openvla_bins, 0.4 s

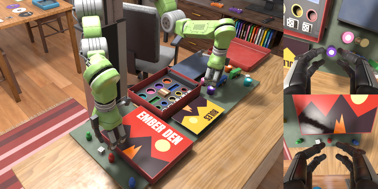R -103 149 795, 0 78 63, 70 45 -56, 26, tips 18 -21 146, 18 21 147, -18 21 147, -18 -21 147. L 325 -60 1126, -1 77 64, 51 -54 67, 32, tips 18 24 147, 18 -24 147, -18 -24 146, -18 24 147. Base. Camera 1546, 0 -78 -63

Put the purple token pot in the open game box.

128 128 128 128 128 128 53 128 128 128 128 128 128 128 128 128 128 128 128 130 130 131 128 128 128 64 128 128 128 128 128 128 128 128 128 128 128 128 128 128 128
